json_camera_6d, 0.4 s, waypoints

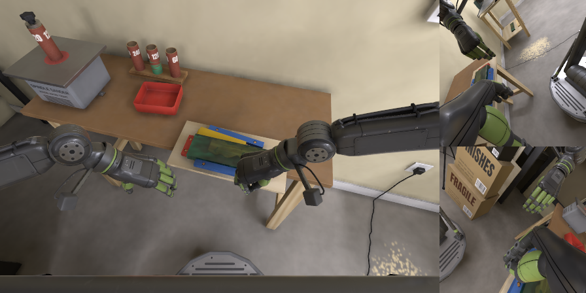R 77 110 564, -1 55 84, -100 0 -1, 0, tips 15 42 124, 24 50 126, 6 49 125, -10 41 60, -21 40 55. L -181 116 561, -2 53 85, -100 -3 -1, 94, tips 16 8 124, 21 -100 125, 4 -102 125, -13 -101 121, -28 -99 105. Base. Head 0 56. Camera 1397, 0 -56 -83
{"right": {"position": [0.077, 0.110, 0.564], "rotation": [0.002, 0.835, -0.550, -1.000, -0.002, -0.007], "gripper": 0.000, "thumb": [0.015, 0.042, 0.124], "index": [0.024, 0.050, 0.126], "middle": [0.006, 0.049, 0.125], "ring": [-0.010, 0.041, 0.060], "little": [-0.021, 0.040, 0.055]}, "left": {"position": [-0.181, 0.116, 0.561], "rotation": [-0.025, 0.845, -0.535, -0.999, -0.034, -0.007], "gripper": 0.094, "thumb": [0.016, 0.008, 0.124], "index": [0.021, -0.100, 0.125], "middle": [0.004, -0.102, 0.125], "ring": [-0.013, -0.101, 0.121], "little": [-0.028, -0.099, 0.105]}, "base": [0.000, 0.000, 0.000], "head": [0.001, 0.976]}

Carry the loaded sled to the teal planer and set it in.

{"right": {"position": [0.137, 0.091, 0.589], "rotation": [-0.135, 0.826, -0.547, -0.991, -0.115, 0.070], "gripper": 0.000, "thumb": [0.015, 0.044, 0.123], "index": [0.024, 0.049, 0.125], "middle": [0.006, 0.048, 0.124], "ring": [-0.010, 0.041, 0.060], "little": [-0.021, 0.040, 0.055]}, "left": {"position": [-0.131, 0.092, 0.578], "rotation": [-0.300, 0.909, -0.291, -0.935, -0.340, -0.099], "gripper": 0.078, "thumb": [0.015, 0.000, 0.125], "index": [0.021, -0.093, 0.126], "middle": [0.004, -0.093, 0.125], "ring": [-0.013, -0.093, 0.121], "little": [-0.027, -0.095, 0.107]}, "base": [0.000, 0.000, 0.000], "head": [0.002, 0.976]}
